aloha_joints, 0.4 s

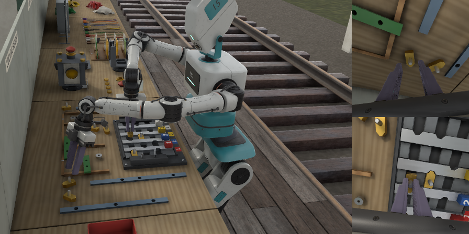R joints 109 6 -107 89 -70 76 -12, 430 24 80, 1 0 -100, -100 2 -1, 11. L joints 93 23 -95 42 82 -78 -133, 701 297 73, 26 13 -96, -45 89 0, 38. Torso joints 283. Base. Camera 729 1620 953, -27 -85 -44, -96 27 7
[1.624, 0.400, -1.659, 0.740, 1.436, -1.354, -2.317, 0.30, 1.910, 0.111, -1.876, 1.552, -1.227, 1.325, -0.206, 0.09, 0.283, 0.000, 0.000, 0.000]

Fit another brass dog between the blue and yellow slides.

[1.571, 0.359, -1.650, 0.642, 1.426, -1.304, -2.363, 0.30, 1.868, 0.103, -1.901, 1.540, -1.250, 1.296, -0.196, 0.00, 0.283, 0.000, 0.000, 0.000]
